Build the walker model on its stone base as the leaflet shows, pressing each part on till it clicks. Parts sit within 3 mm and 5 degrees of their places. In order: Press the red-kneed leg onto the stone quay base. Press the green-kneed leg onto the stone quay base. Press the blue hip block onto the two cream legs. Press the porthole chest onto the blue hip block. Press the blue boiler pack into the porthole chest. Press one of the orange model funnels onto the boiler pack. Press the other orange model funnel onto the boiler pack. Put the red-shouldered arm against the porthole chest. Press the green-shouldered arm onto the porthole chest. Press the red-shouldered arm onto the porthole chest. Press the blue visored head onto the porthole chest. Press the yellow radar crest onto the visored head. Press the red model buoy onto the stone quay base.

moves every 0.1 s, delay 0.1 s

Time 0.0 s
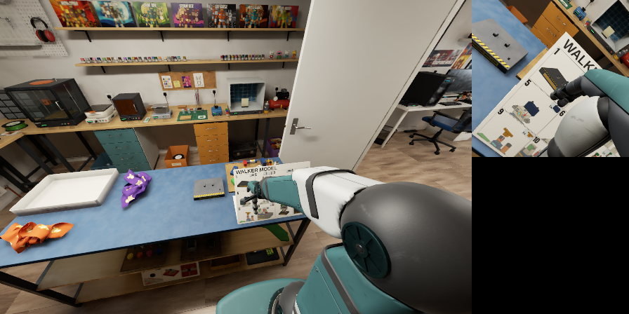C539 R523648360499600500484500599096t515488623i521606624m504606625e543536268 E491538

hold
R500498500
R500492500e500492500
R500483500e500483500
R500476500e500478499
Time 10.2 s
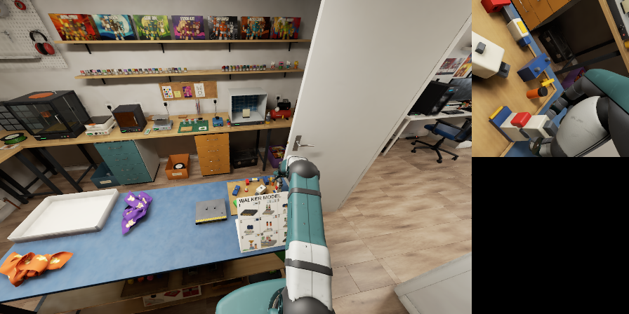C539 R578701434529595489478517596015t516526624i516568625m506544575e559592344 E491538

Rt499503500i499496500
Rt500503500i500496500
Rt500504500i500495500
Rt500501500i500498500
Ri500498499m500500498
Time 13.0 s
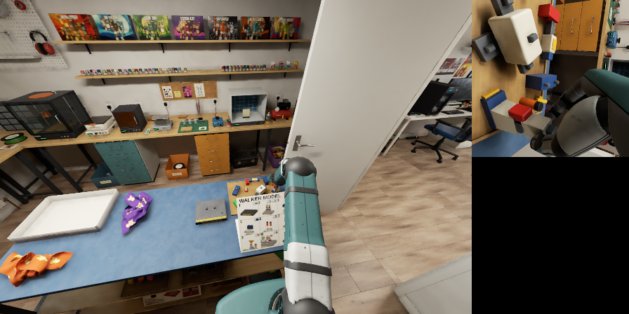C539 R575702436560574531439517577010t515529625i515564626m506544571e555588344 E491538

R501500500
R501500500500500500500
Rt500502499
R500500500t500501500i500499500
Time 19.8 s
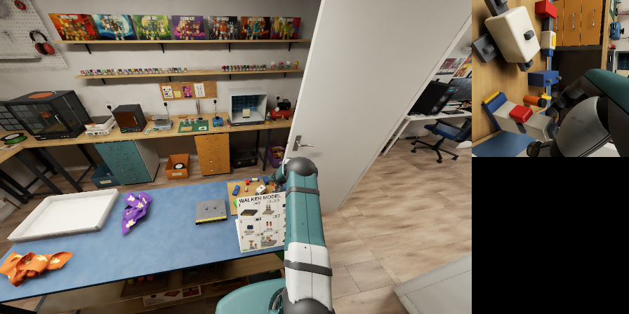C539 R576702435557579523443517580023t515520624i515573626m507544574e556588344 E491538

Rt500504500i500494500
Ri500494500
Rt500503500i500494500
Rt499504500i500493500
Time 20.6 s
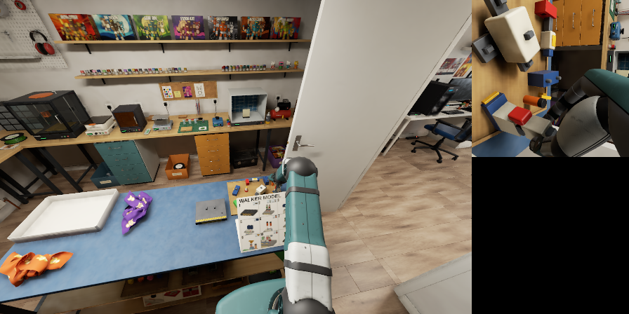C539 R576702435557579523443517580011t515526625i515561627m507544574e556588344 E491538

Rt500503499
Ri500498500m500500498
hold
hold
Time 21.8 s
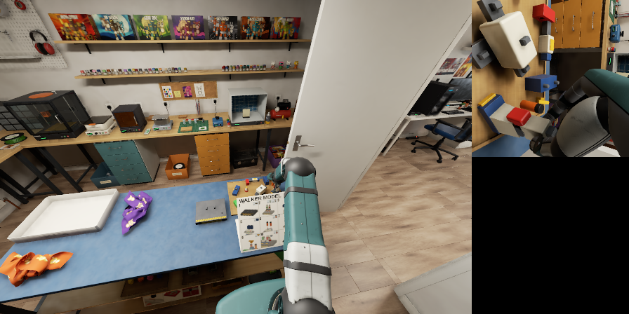C539 R574702437556579524442518580011t515526624i516561626m507544571e555589344 E491538

R499501499505494494500t501502500m500500499
R499501499504495495500
R500500499502497497500
R500500500501499499500
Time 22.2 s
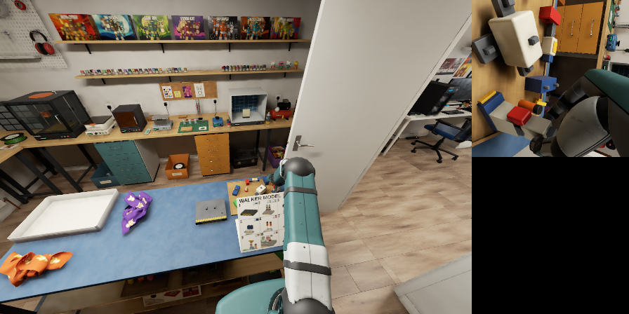C539 R574702437560573532438517576012t515526624i515561626m507544571e554589344 E491538

hold
R500500500
Rt501502500i500499500
Rt500501500
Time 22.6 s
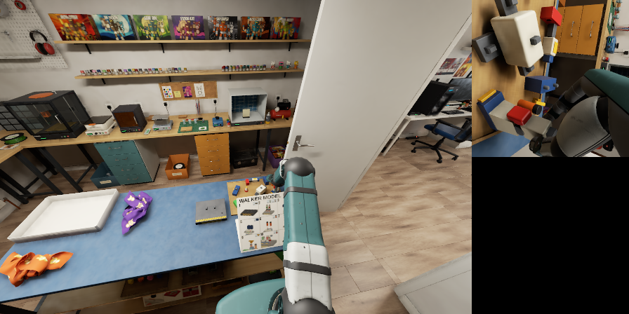C539 R574702437560572533437517576012t515526624i516561626m507544570e554589344 E491538

Rt500499500i500501500
Rt500496500i500503500
Rt500494500i500505500
Rt500491500i500512500m500500502
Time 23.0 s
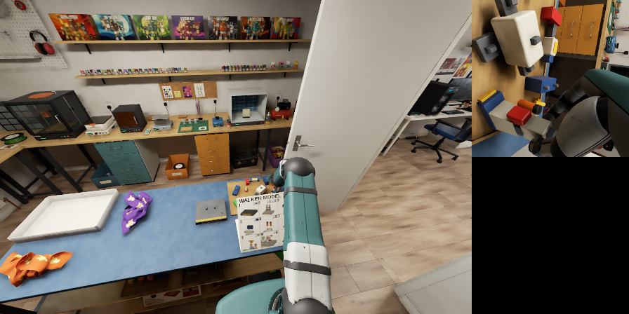C539 R574702437560572533437517576015t515524624i516563626m507544570e554589344 E491538

Rt500495500
Rt500499500
Rt500502500m500500502
hold
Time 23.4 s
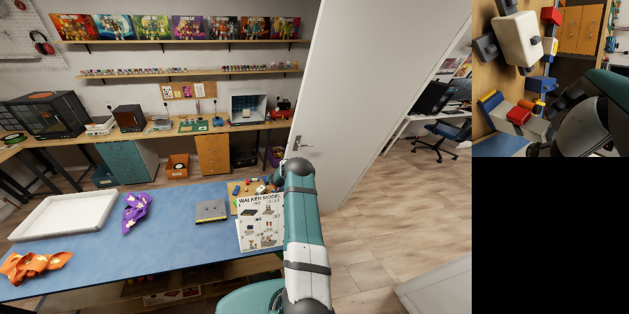C539 R574702437560572533437517576025t515519624i515574626m507544573e554589344 E491538

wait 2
R501500501500506506500t500498500i500502500
R502499501500512512500
R503499501500516516500
R502498501501517517500
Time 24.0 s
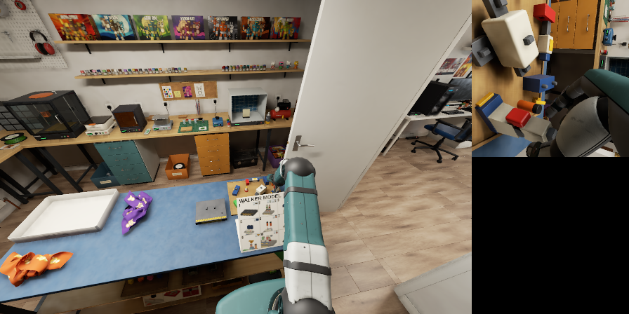C539 R574702437557577528443513581026t515519624i515575626m507544574e555589344 E491538

R502498501501519518500
R502498501500520519500
R503499501500521519500
R504499501501521519500
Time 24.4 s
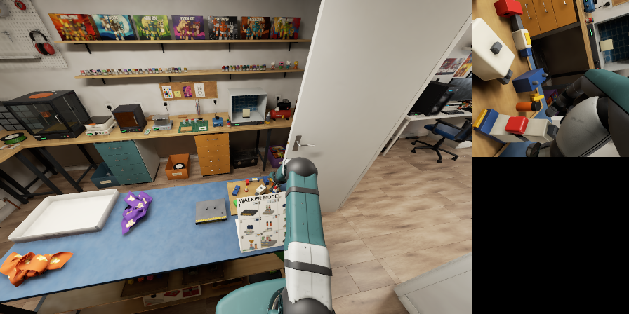C539 R574702437541590515465500594027t515518624i515576626m507544574e556589344 E491538

R504499500501522519500
R503499500501522519500
R503499500501522518500
R504500500501522518500
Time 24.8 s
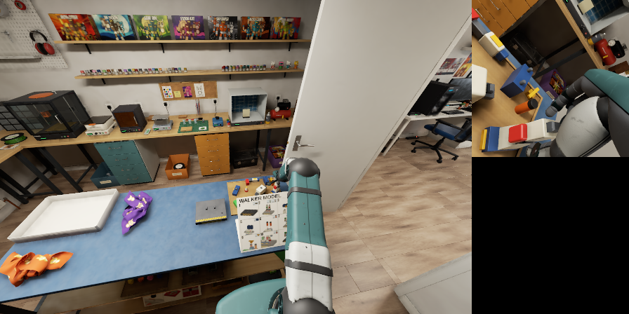C539 R575702437518598507497494600027t515518624i515576626m507544574e558589344 E491538

R504500500501522518500
R504500499501523518500
R504500499501523518500
R504500499501523517500
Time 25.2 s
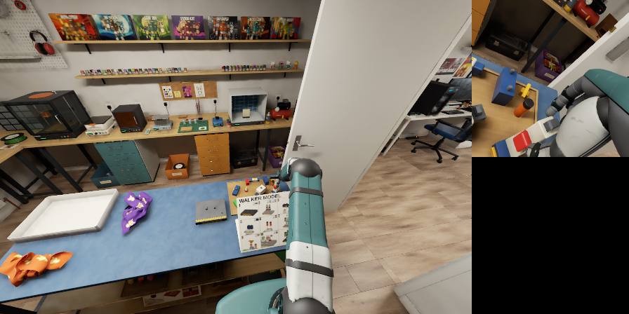C539 R575702437494600506531496595027t515518624i515576626m507544574e560590343 E491538

R503500499501522517500
R503500499501522516500
R503500498501520514500
R503500498501517512500
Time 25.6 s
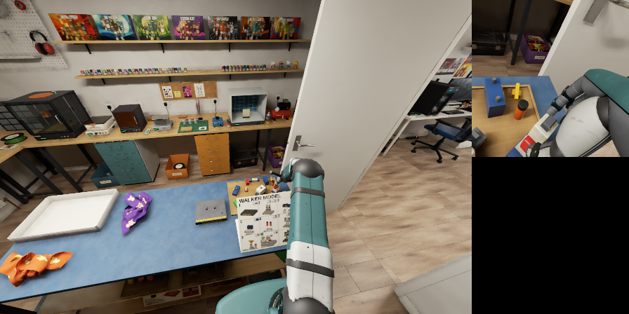C539 R576702437473595513559506580027t515518624i515576626m507544574e561590343 E491538

R502501499501515511500
R502501499501513509500
R502500499500508506500
hold
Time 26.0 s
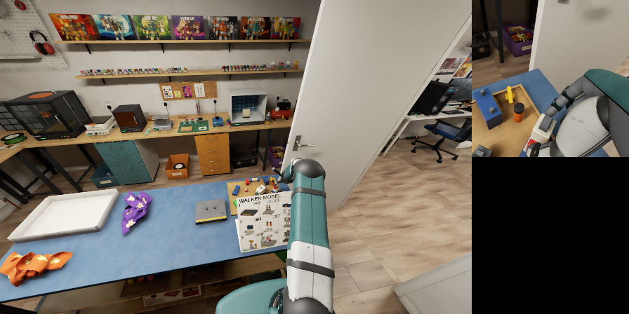C539 R576702437462590522574516565027t515518624i515576626m507544574e562590343 E491538

R500500500
hold
Rt500506500i500493500
hold
Ri500493499
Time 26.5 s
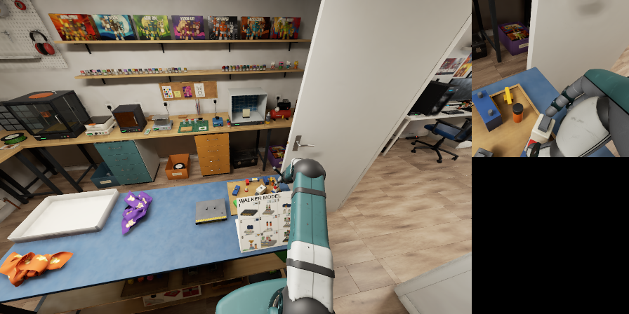C539 R576702436460589523576518563026t515519624i515575626m507544574e562590343 E491538

Rt500505500i500493499
Rt500504500i500493500
Rt500504500i500496500
Rt500505500i500501500
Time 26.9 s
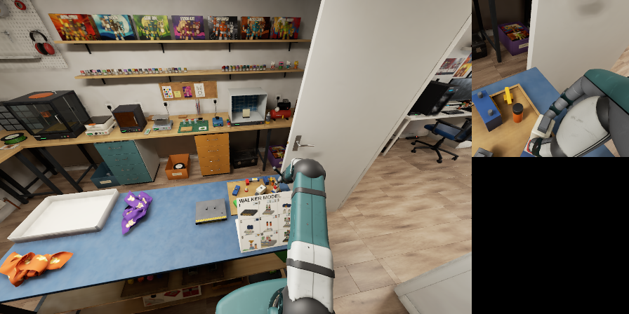C539 R576702436461589523576518563015t515525625i515566625m507544574e562590343 E491538

Rt500503499i500497499
Rt500502499m500500499
Ri500494499m500500498
Ri500496499
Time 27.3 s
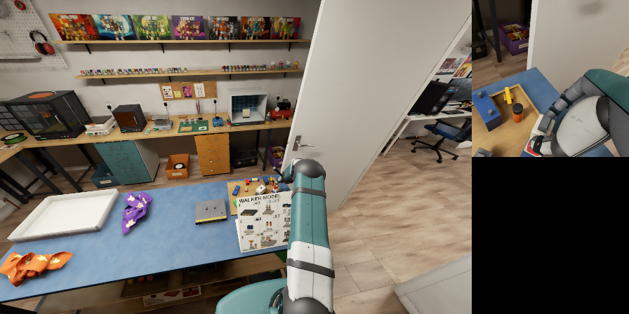C539 R576702436461589523576518563013t515527624i515566626m507544574e562590343 E491538

Rt500503500m500500498
hold
hold
R500499501498496498500
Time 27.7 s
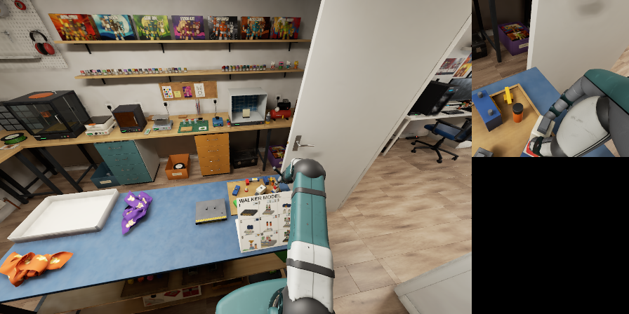C539 R576702436461589522576518563013t515526625i515565625m507544571e562590343 E491538

R499499502495491495500
R498499503493486493500
R498499503492483492500
R498499504492481491500
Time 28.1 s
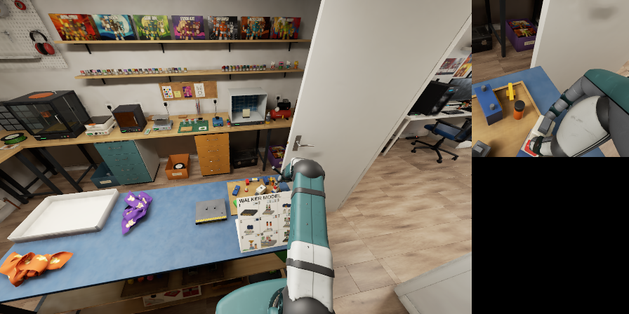C539 R576702437464592513569517570013t515526625i515565625m507544571e562591343 E491538

R497499504493481491500
R497500503494482491500
R497500502495483492500
R497500501496486493500
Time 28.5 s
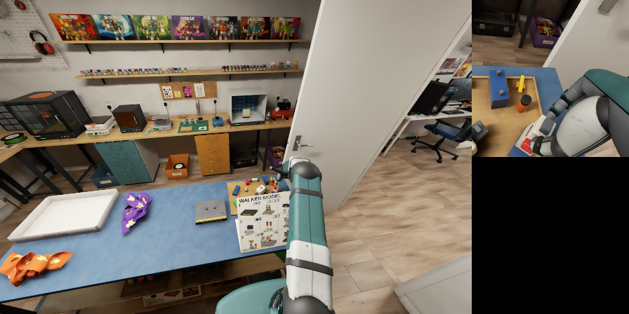C539 R576702437476597495550517585013t515526625i515565625m507544571e561594345 E491538

R497500501498490495500
R499500500500500500500
R501500499502508504500
R502500499502508504500
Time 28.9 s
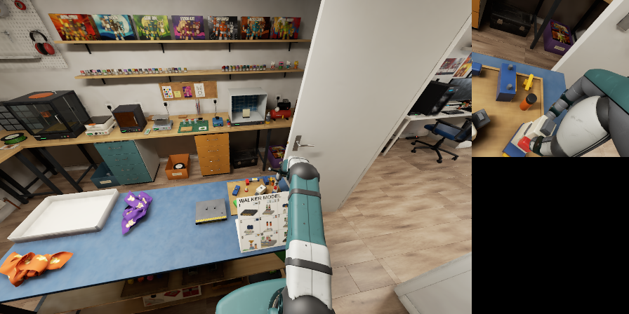C539 R575702438483598489540517590013t515526625i515565625m507544571e560595345 E491538

hold
hold
Rt500505499i501495499
R500499500t500506498i501494499m500500498
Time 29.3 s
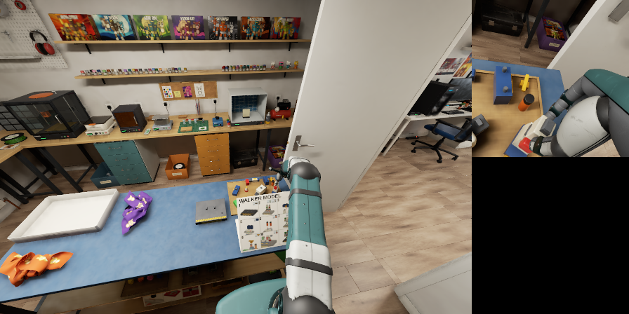C539 R575702438479597492546517587013t515526625i515565625m507544571e561595345 E491538

R500497500m500500497
R500494500
R500490500m500500497
R500486500
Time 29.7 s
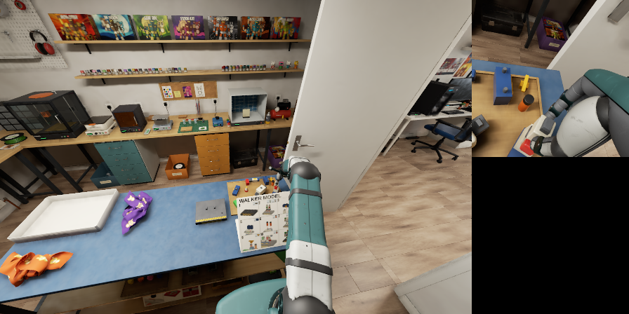C539 R575701437479597492546517587012t515527624i515564626m507544569e561594345 E491538

R500485500
R500486500
R500491500
hold
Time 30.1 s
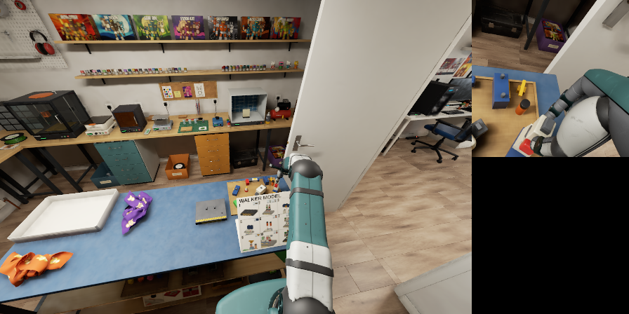C539 R575695438479597492546517587012t515527624i515565626m507544567e560590343 E491538

hold
hold
R496489500500499500500
R489478499500498500500
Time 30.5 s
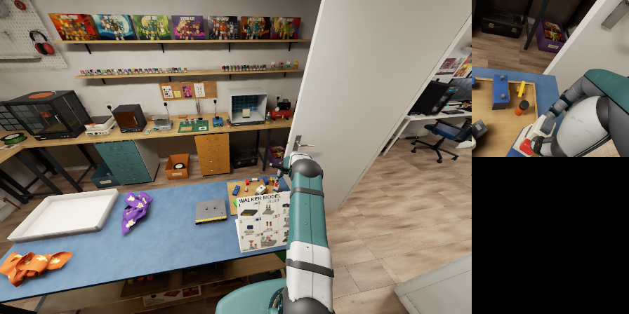C539 R575695438479597492546517587012t515527624i515565626m507544567e560590343 E491538

R476472498500496500500
R464473496500495500500
R453477494501493500500
R447481492501492500500
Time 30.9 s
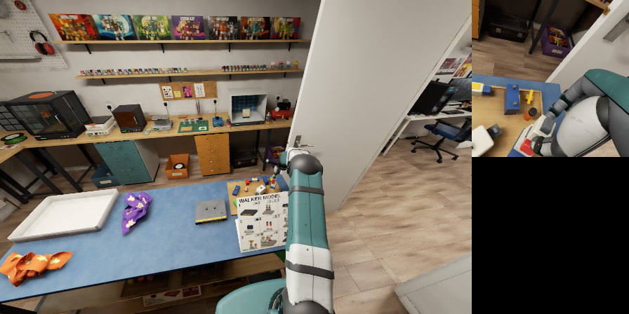C539 R566685437479597491541517589012t515527624i515565626m507544567e556582340 E491538

R444485489501492501500
R443488487501492501500
R443491486501491501500
R442493484501491501500
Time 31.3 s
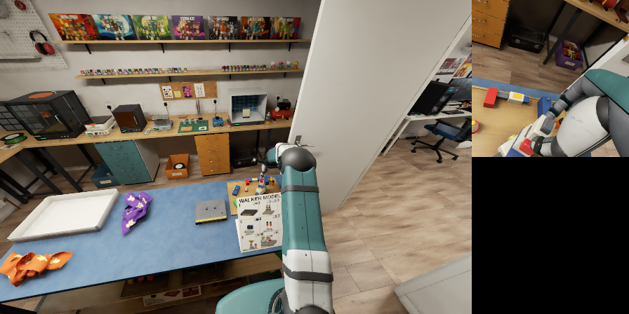C539 R544678432480598491531515594012t515527624i515565626m507544567e546573336 E491538

R442496481501491501500
R444497479500491501500
R445499477500491501500
R445501475501491501500t502505499
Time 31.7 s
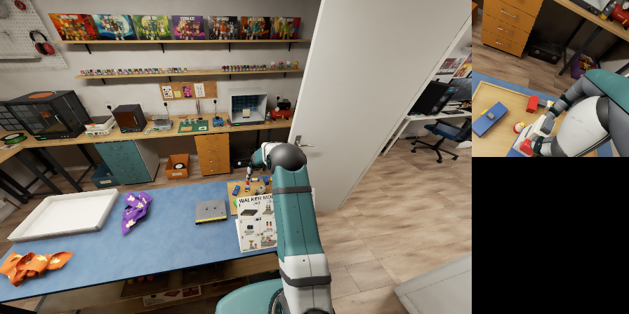C539 R521676425481598490518514597012t515527624i515565626m507544567e537567332 E491538

R446504473501490501500
R447506472501490501500
R449509471501491501500
R452512471501491501500
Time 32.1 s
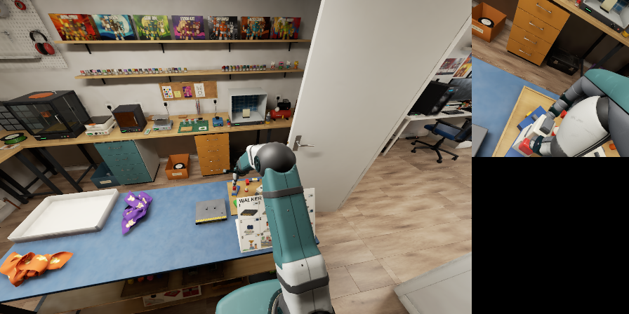C539 R500678414481598489504512599012t516527624i515564626m507544567e528564327 E491538

R457514474500492501500
R464515478500493501500
R478510487
R491504495500498500500t500505499
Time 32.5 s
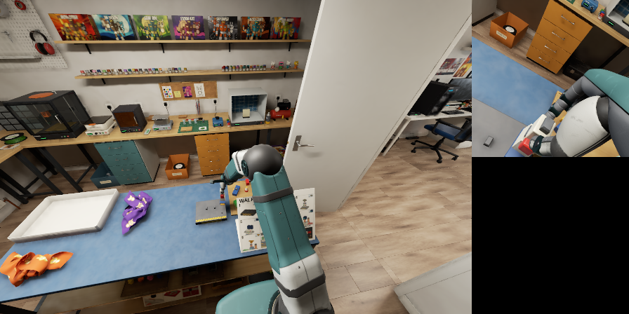C539 R483683403482598487492511599012t516527624i515564626m507544567e520565325 E491538

hold
hold
R490499498500498500500
R480499496500496500500
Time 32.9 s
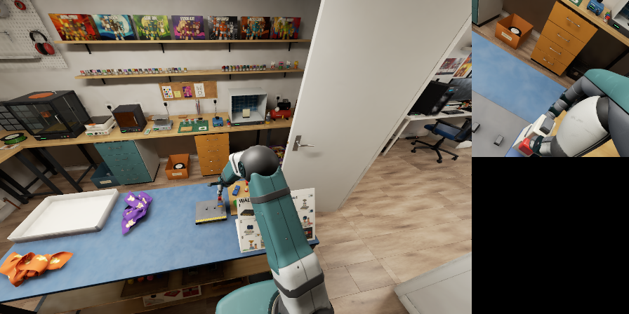C539 R480684402482598487491511599012t516527624i515564626m507544567e519565325 E491538

R476505496501495500500
R478513496501496501500
R486517497
R493516498500499500500
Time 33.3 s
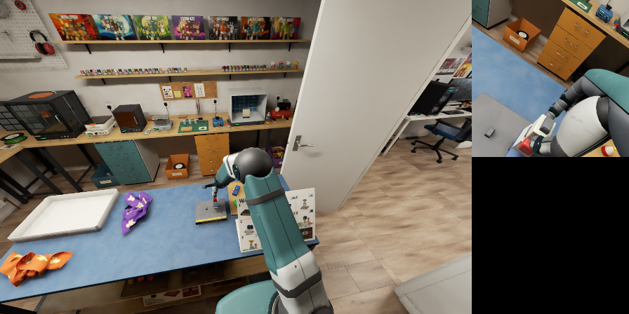C539 R472687401483598487485510598012t516527624i515564626m507544567e515568326 E491538

R498510499
hold
hold
Rt499505499i501494498
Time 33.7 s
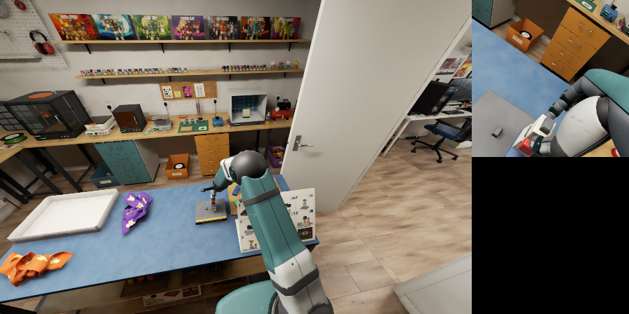C539 R470691400483598487484510598012t516527624i515564626m507544567e513571328 E491538

hold
R501503500500498499500
R501505501500497498500
R501506501
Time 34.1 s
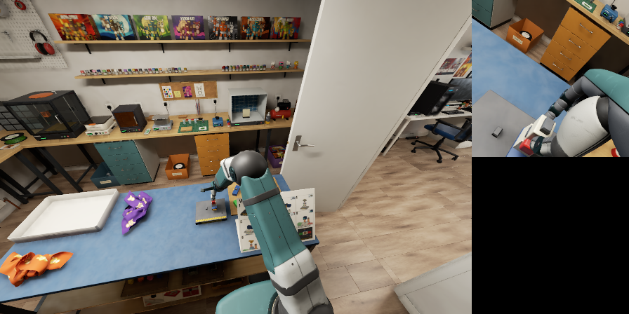C539 R470692400483598487483510598012t515527624i515564625m507544567e513571328 E491538

R500504500
R500503500
R500502500
R501502500
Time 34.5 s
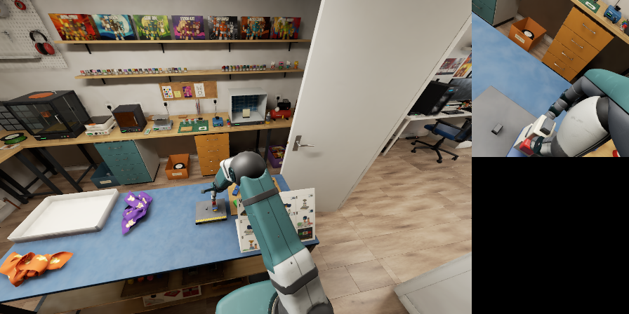C539 R471694400485598486481511598012t515527624i516564625m507544567e512572329 E491538

R501503500
R500504500
R500504499
R500504499
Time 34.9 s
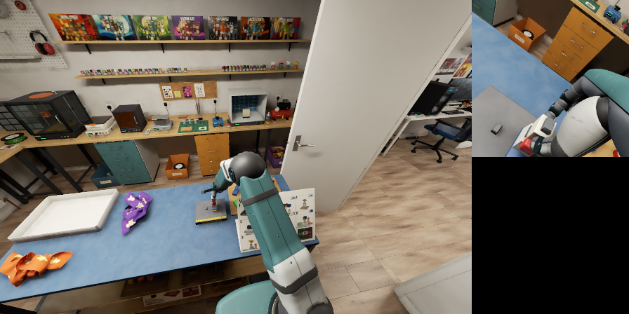C539 R471694400485598487482510598012t515527624i516564625m507544567e512573329 E491538

hold
hold
R501500499
R501498499
R500498499
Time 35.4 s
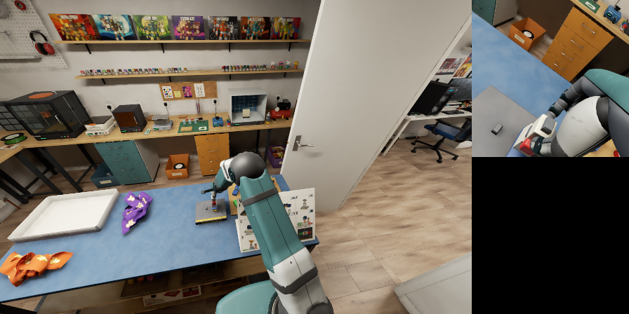C539 R471694400485598487482510598012t515526624i516563625m507544567e512573329 E491538

hold
R500499500
Rt501506499i500495499
hold
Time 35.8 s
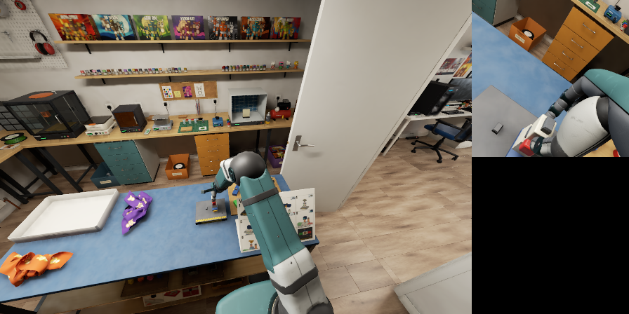C539 R471694400485598486482511598012t515526624i516564625m507544567e512572329 E491538

R501500501501501501500
R501500501501502502500
R501501501
R501502501500501501500
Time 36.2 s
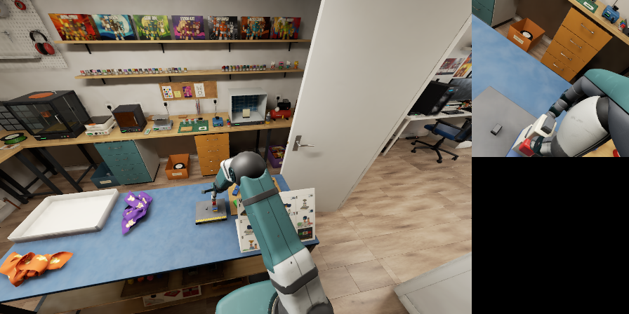C539 R471694400483598487483510598012t515527624i515564625m507544567e513572329 E491538

R500502500
R500502500
R500502500
R501503500
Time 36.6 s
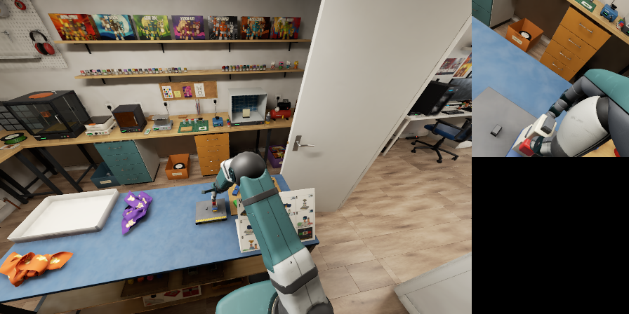C539 R471695400483598488484509598012t515527624i515564625m507544567e512573329 E491538

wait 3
Rt502516496i502484495
Rt504531488i506469487
Rt506545477i509457475m499500499
Rm500501498
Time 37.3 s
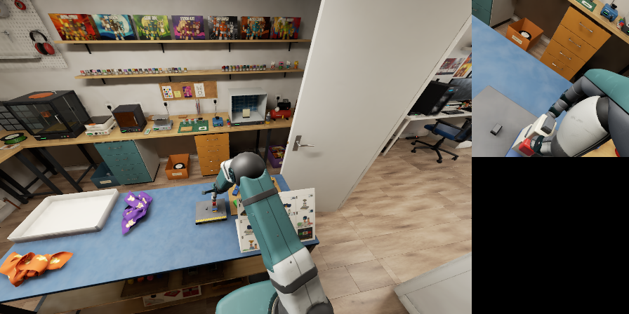C539 R471696400483598488484509598011t515528624i515563625m507544566e512573330 E491538

Ri509458474m500501498
Rm500501498
Rm500500498
R500501499501500501500
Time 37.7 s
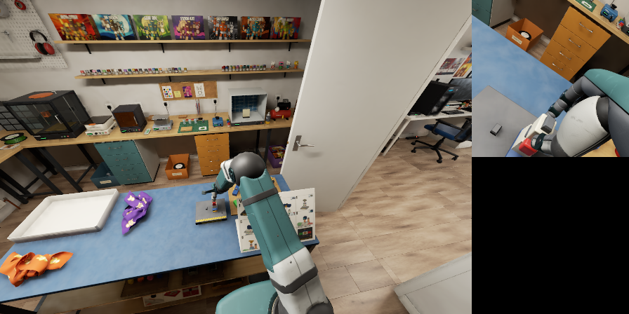C539 R471696400483598488484509598010t515529624i516563625m507545564e512573330 E491538

R500503497
R500505497501500501500
R500507499
R500509499
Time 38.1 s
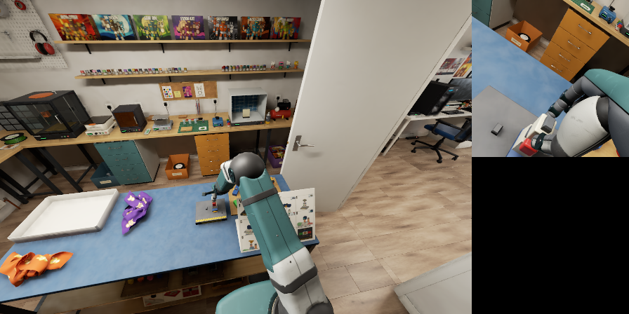C539 R471697400481598490484507598010t515529624i516563625m507545563e512574330 E491538

R500512499
R500513499
R500514499
hold
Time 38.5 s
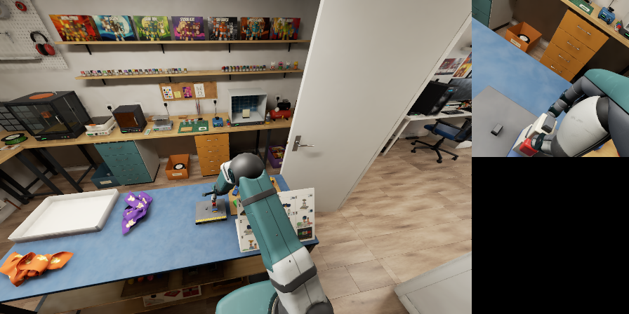C539 R470698401481598490484506598010t515529624i516563625m507545563e511575331 E491538

R500513499
R500508499
R500502499
R500500499
R500498499
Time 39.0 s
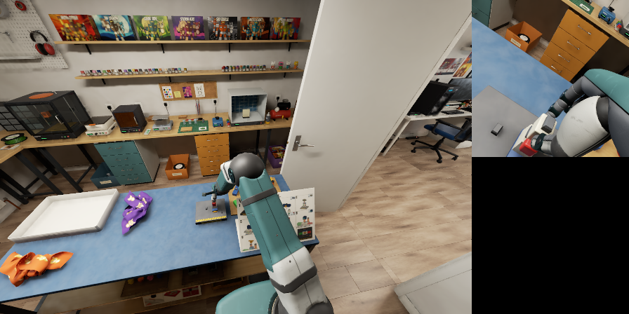C539 R471697400481598490484507598010t515529624i516562625m507545563e512574330 E491538

R500497499
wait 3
R500496500
hold
hold
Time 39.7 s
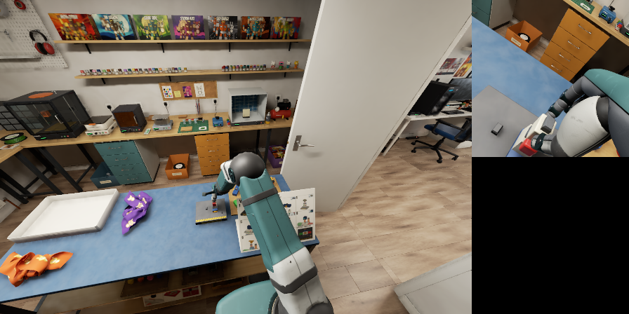C539 R471697400481598490484507598010t515529624i516563625m507545563e512574329 E491538

R500497499t503525492i504476491
R500499499t500501500i500500501
Rt500498500i499502500
Rt499496499i499504499
Rt499490499i499510499m500499503
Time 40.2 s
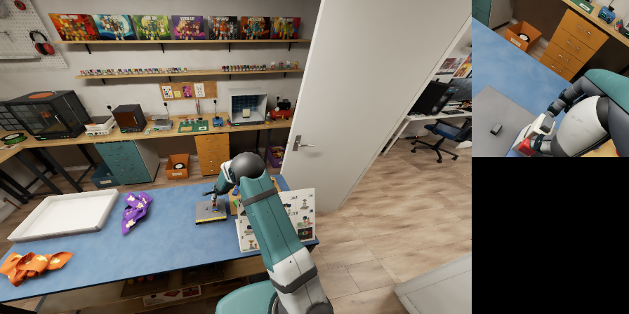C539 R471697400481598490484507598013t515527625i516565626m507545563e512574330 E491538

Rt500487500i499514500m500500506
Rt500492500i499509500m500500506
Rm500500506
R499498500t500501500m499499505
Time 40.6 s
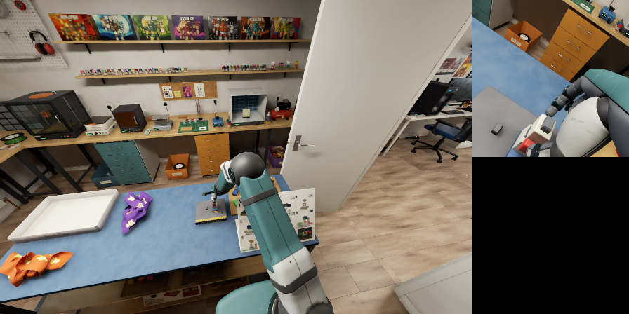C539 R471697400481598490484507598030t515516624i515577625m507544568e512574330 E491538

R498489498m499499505
R494478494500499500500
R486469485501497501500
R477466475501496502500t500496500i500504500
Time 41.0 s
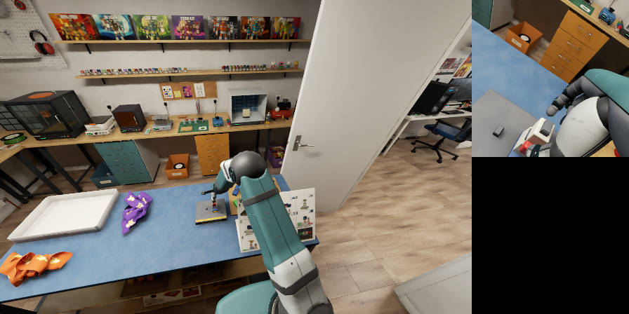C539 R470692399481598489483507598029t515517624i515577625m506543574e513570327 E491538

R470467467501495503500
R467470463501494503500
R467473459501494504500
R467474456500494504500
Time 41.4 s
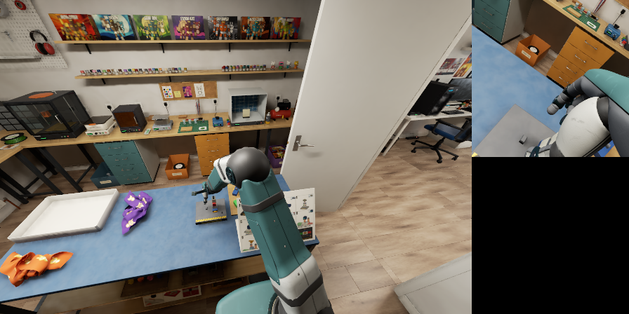C539 R459679387478597490476505597034t515513624i515580625m506543574e511560316 E491538

R467475454500494504500
R468477453500493505500
R470478451500493505500
R473479449500493505500
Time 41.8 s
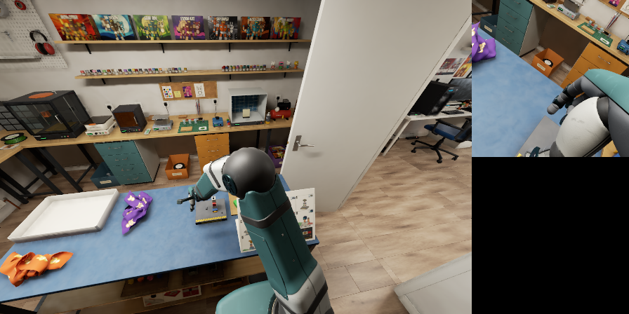C539 R446668369473596489467502595034t515513624i515581625m506543574e511552304 E491538

R475480448500493506500
R477481446499493506500
R479481445499493506500
R481481444498493506500
